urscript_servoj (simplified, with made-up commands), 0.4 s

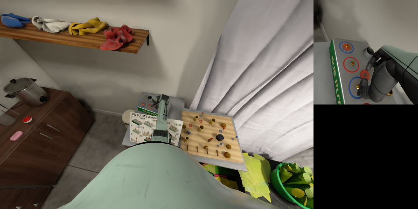R joints 10 28 59 21 -56 -35, 745 -18 889, -1 -1 -100, 95 32 -1, 15, tips 22 32 129, 23 79 131, 8 54 78, -13 51 69. Torso joints 793. Base. Camera 104 30 1767, 60 -6 -80, -7 -100 2
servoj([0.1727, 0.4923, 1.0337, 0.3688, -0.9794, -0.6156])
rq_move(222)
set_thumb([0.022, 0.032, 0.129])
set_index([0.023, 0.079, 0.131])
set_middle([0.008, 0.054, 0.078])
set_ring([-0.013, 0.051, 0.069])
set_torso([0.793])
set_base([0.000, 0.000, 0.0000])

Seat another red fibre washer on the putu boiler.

servoj([0.1033, 0.5372, 0.9105, 0.4097, -0.9068, -0.6696])
rq_move(255)
set_thumb([0.022, 0.035, 0.128])
set_index([0.024, 0.074, 0.129])
